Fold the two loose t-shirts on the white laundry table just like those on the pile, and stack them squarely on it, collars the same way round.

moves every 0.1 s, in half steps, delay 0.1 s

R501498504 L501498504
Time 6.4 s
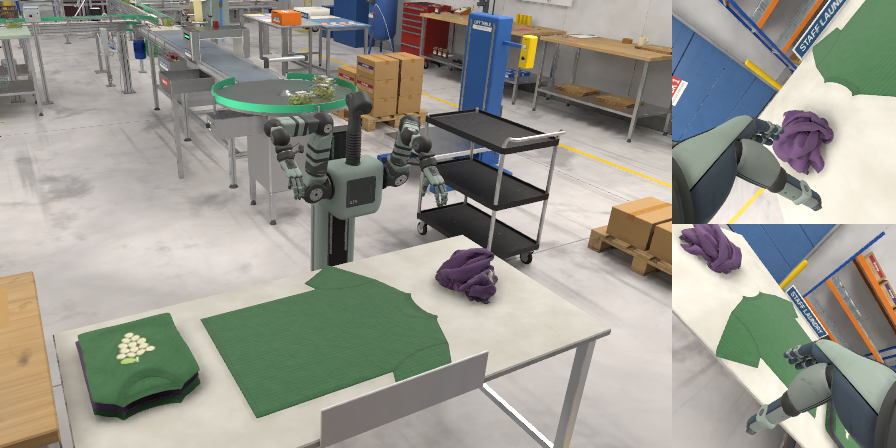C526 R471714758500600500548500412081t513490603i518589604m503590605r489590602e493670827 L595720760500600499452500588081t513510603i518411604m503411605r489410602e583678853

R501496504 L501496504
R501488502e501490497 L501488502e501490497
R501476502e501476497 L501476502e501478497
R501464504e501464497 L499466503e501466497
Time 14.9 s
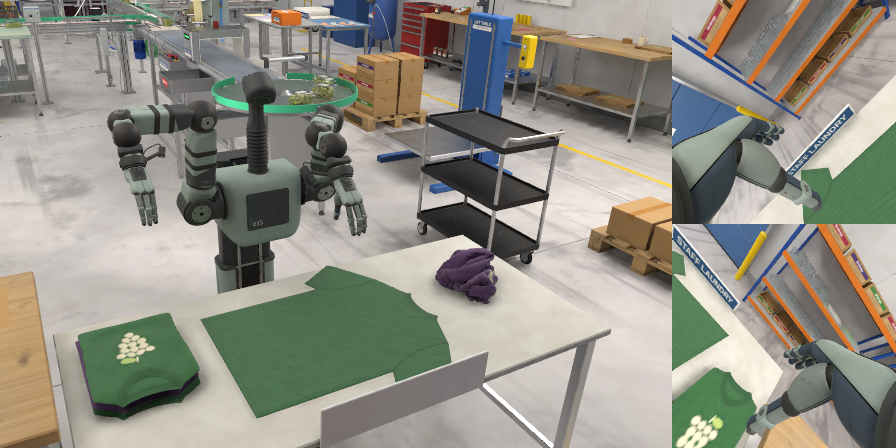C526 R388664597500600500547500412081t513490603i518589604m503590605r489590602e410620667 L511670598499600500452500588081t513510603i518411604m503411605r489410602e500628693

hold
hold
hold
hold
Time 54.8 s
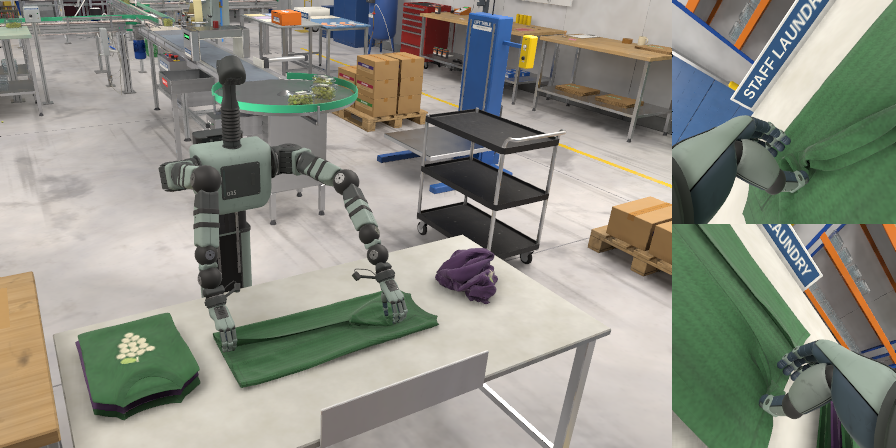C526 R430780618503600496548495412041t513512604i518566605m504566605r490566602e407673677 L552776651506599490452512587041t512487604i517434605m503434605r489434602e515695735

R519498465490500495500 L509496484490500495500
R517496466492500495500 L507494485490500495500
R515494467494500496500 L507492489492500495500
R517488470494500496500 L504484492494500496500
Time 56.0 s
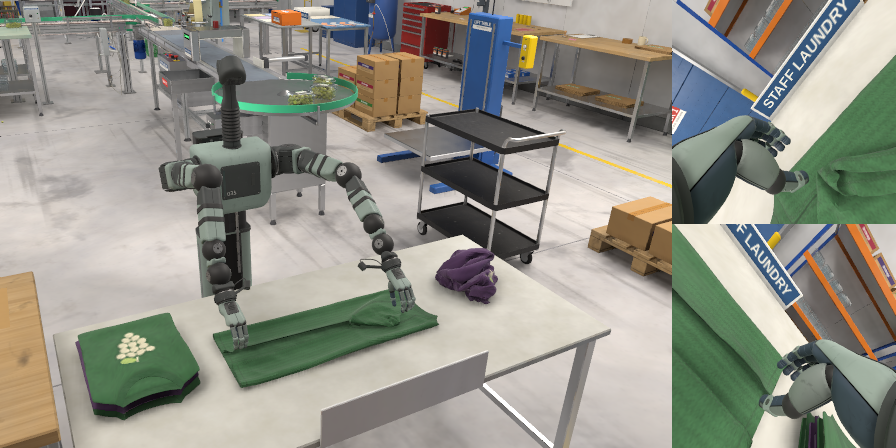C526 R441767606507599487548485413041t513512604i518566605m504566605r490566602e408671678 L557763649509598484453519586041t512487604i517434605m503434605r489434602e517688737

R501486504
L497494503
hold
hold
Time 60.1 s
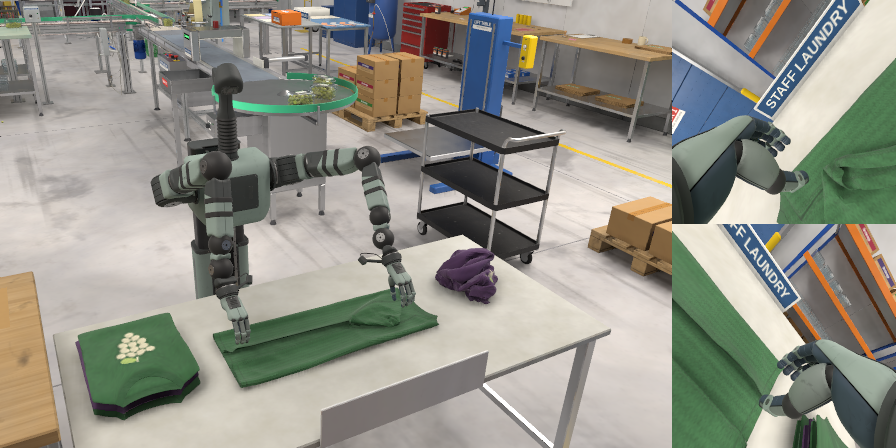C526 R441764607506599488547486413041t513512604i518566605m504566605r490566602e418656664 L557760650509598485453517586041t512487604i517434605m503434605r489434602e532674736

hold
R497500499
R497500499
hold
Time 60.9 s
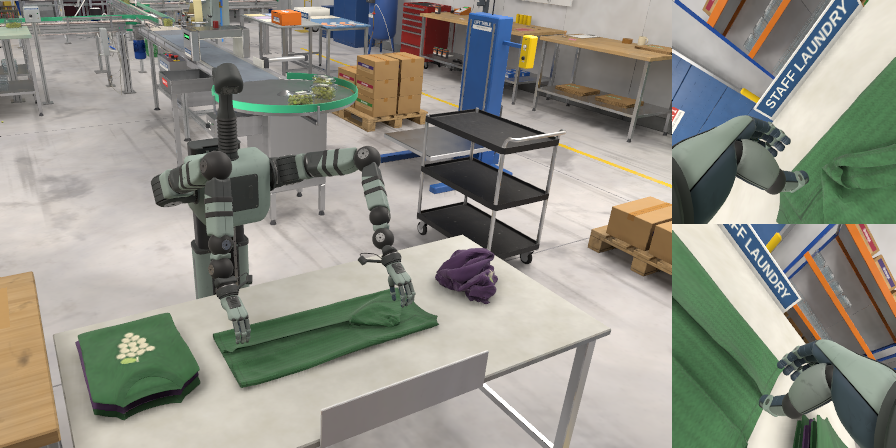C526 R441764607506599488549486414041t513512604i518566605m504566605r490566602e418656664 L556760650508599485454517587041t512487604i517434605m503434605r489434602e532673735

R485496516503474503500e451488465 L425496460504528500500
R482498520503472503500e449490466 L419494456506530500500
R484496521503470503500e458494473 L420496457506530500500
R486496520503470503500 L423496459506532500500
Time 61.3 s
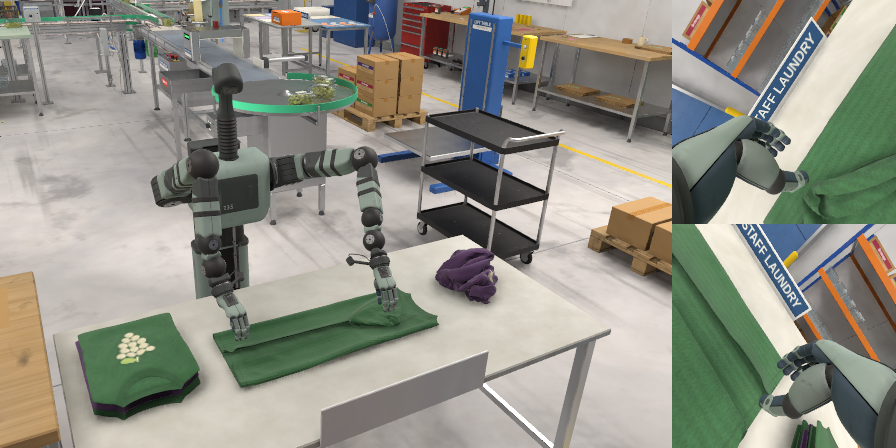C526 R439763610506599490563489423041t513512604i518566605m504566605r490566602e408653657 L542759642506599487471514595041t512487604i517434605m503434605r489434602e529672728

R485496518503472503500 L425496460504532500500
R485498518503472503500 L425496460504532500500
R487498518503472503500 L425496460506530500500
R487500516504472505500 L428498461506530500500
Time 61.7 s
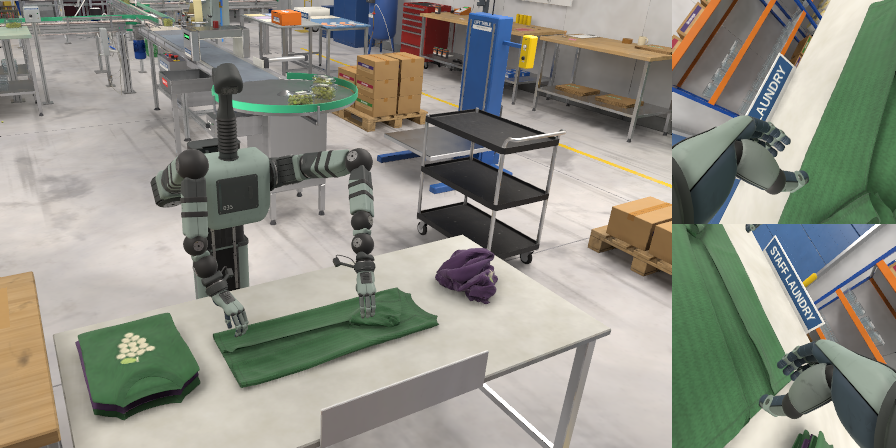C526 R436763614505600494578492438041t513512604i518566605m504566605r490566602e403652654 L526759633503599490494510599041t512487604i517434605m503434605r489434602e524671719

R487498516503472503500 L428498463507530502500
R487498516503470503500 L431498464505532502500
R489498515503470503500 L433496463504532500500
R490500512503472503500 L435498464504530500500
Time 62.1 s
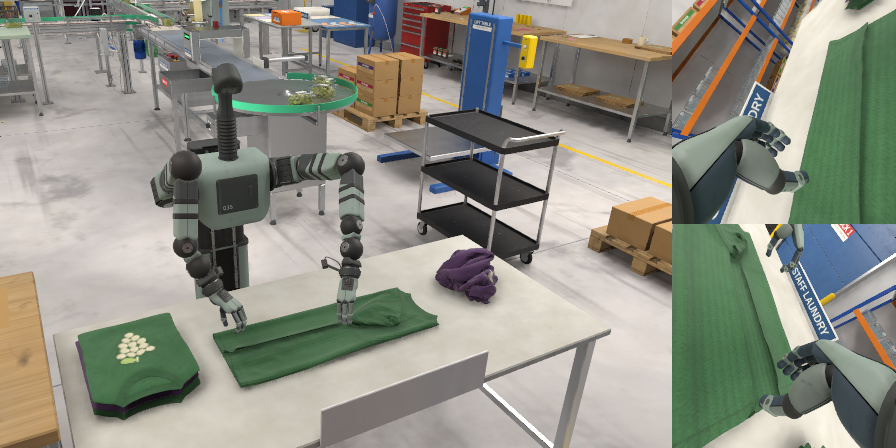C526 R433762617504600497589495455041t513512604i518566605m504566605r490566602e399652652 L511759625501600495516505599041t512487604i517434605m503434605r489434602e517672710

R490500512503472503500 L435498464506530500500
R490498512503472503500 L436498466506530500500
R490498512501472504500 L434498465504530500500
R488500513501472502500 L426502462502528499500
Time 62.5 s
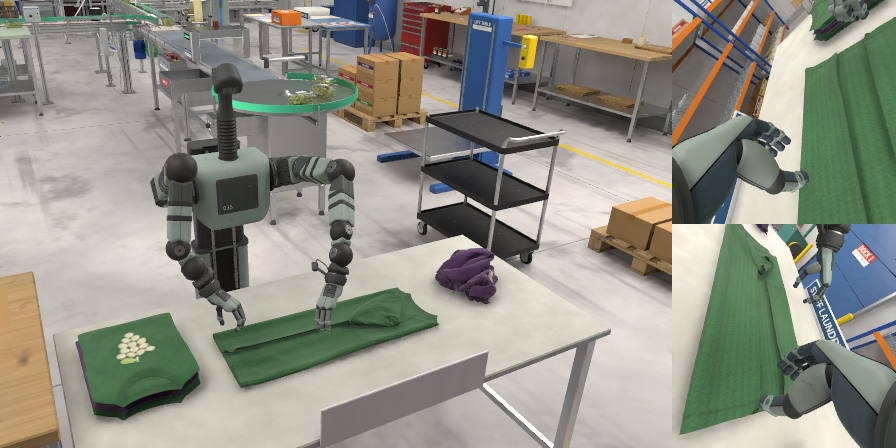C526 R431762620501600499597498475041t513512604i518566605m504566605r490566602e396653650 L497759617500600499538501592041t512487604i517434605m503434605r489434602e508674701

R489502515501470502500 L417504456500528500500
R488506513500470500500 L412508454500526500500
R488506513500470500500 L413512456500526500500
R488508513500472500500 L418514458498524501500
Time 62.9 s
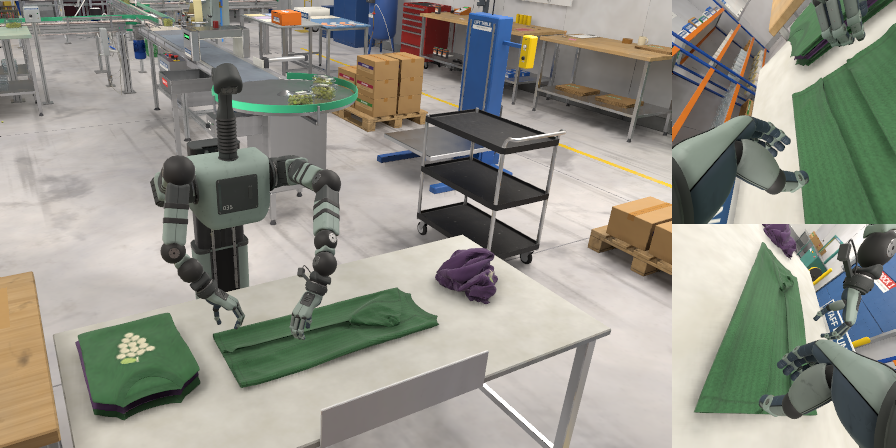C526 R429763622500600500600500496041t513512604i518566605m504566605r490566602e395655648 L480760608500600501556499583041t512487604i517434605m503434605r489434602e497681692

R490508512500472500500 L423516460498524501500
R493508511500476500500 L439516467500520500500
R495506508500482500500 L457508482500514500500
R496504506500486500500 L478498498498506501500
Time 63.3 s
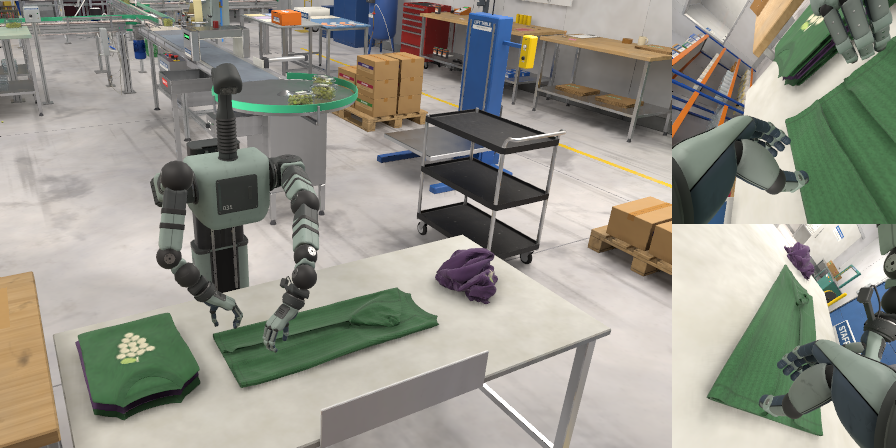C526 R427765624500600500599500516041t513512604i518566605m504566605r490566602e394658646 L464764599500600501570499572041t512487604i517434605m503434605r489434602e479698685

R496504508500488500500
R498504507500488500500 L503494507497500499500
R500502504
hold
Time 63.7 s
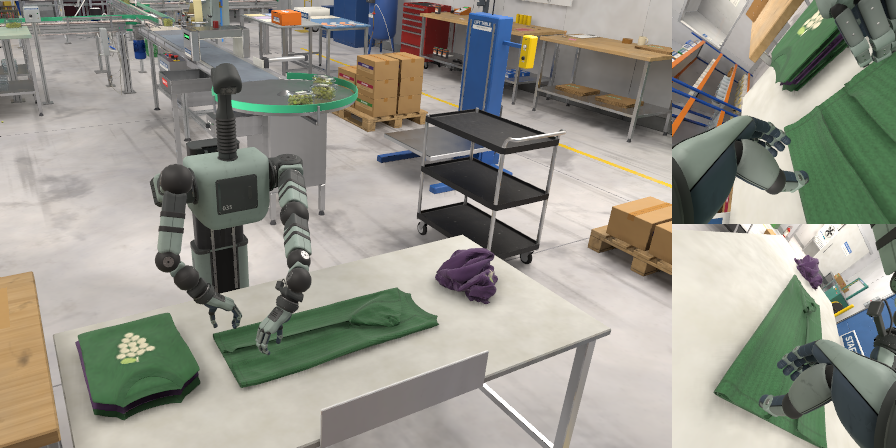C526 R426766625500600500597500526041t513512604i518566605m504566605r490566602e394660645 L461764597500600500572500570041t512487604i517434605m503434605r489434602e474704685

hold
hold
hold
hold
R501498504
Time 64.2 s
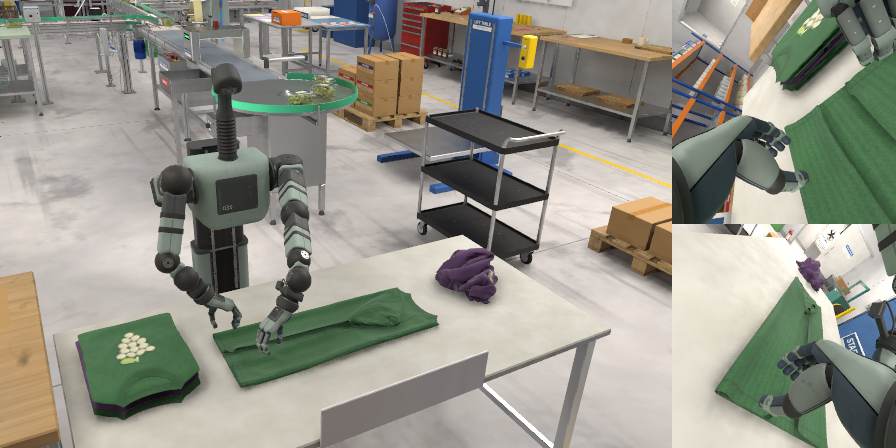C526 R426767625500600500596500527041t513512604i518566605m504566605r490566602e394660645 L461764597500600500572500570041t512487604i517434605m503434605r489434602e474704685

R503498503
hold
R501498504
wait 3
R500498506 L502498510 B501499500
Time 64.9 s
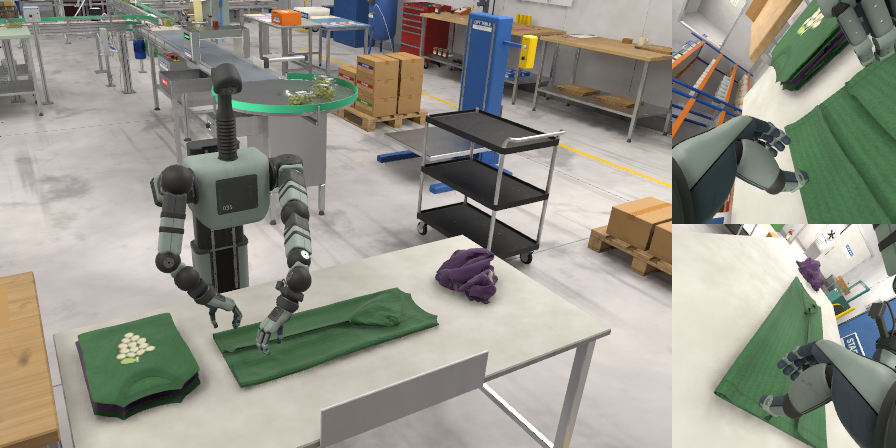C526 R426767625500600500596500527041t513512604i518566605m504566605r490566602e394660645 L461764597500600500572500570041t512487604i517434605m503434605r489434602e474704685

R502498510 L501498515 B502498500
R502498512 L503496518 B504497500
R502498516 L502496523 B506496500
R501498521 L501498525 B508495500
